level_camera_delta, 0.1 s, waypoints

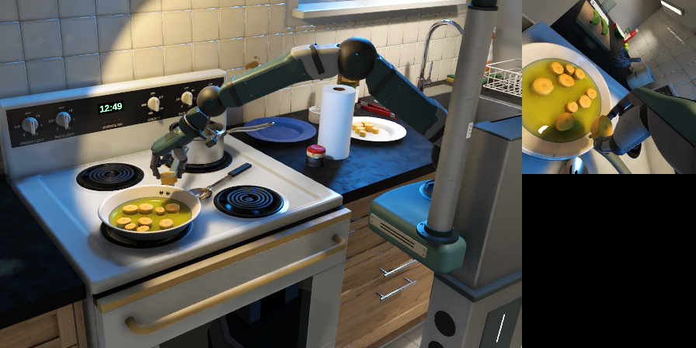R -218 616 1309, -3 98 20, -99 0 -15, 23, tips 14 21 125, 15 72 126, 7 45 64. Base. Camera 725, 2 42 91, 100 -4 0

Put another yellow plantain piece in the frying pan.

R496502496499501500486t501507499i501492499m500500500 B500500500
